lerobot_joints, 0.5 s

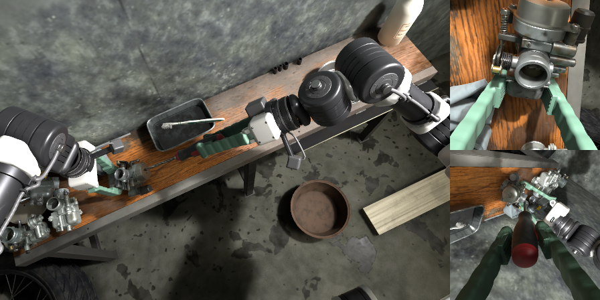R joints 104 20 -40 110 -71 -17 125, 673 58 208, 26 83 -50, -56 55 62, 27. L joints 150 30 -117 73 -69 20 -149, 761 311 40, -1 -10 -100, -98 21 -1, 43. Torso joints 41. Camera 421 102 805, 35 -11 -93, -42 -91 -5
{"right_j1.pos": 104.0, "right_j2.pos": 20.2, "right_j3.pos": -39.8, "right_j4.pos": 109.8, "right_j5.pos": -70.9, "right_j6.pos": -17.4, "right_j7.pos": 124.7, "right_grip.pos": 22, "left_j1.pos": 149.7, "left_j2.pos": 30.4, "left_j3.pos": -117.2, "left_j4.pos": 73.2, "left_j5.pos": -69.3, "left_j6.pos": 20.5, "left_j7.pos": -148.6, "left_grip.pos": 34, "t1.pos": 41.4}

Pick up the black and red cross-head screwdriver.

{"right_j1.pos": 108.7, "right_j2.pos": 19.1, "right_j3.pos": -45.1, "right_j4.pos": 103.8, "right_j5.pos": -70.2, "right_j6.pos": -12.7, "right_j7.pos": 138.9, "right_grip.pos": 0, "left_j1.pos": 149.7, "left_j2.pos": 27.1, "left_j3.pos": -119.4, "left_j4.pos": 74.4, "left_j5.pos": -71.0, "left_j6.pos": 15.1, "left_j7.pos": -145.6, "left_grip.pos": 27, "t1.pos": 40.8}
